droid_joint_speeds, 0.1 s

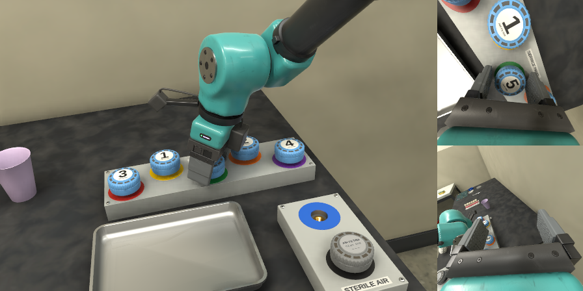R joints 0 7 142 7 -52 161, 522 -341 307, 99 -5 -15, -6 -99 -8, 94. L joints -28 62 83 -38 34 -140, 721 -103 54, 25 -8 -96, -30 -95 0, 64. Camera 624 459 442, 12 -84 -53, -99 -10 -6

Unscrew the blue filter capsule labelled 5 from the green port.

[0.00, 0.00, 0.00, 0.00, 0.00, 0.00, 0.00, 0.01, -0.01, 0.04, -0.02, -0.02, 0.03, 0.74]
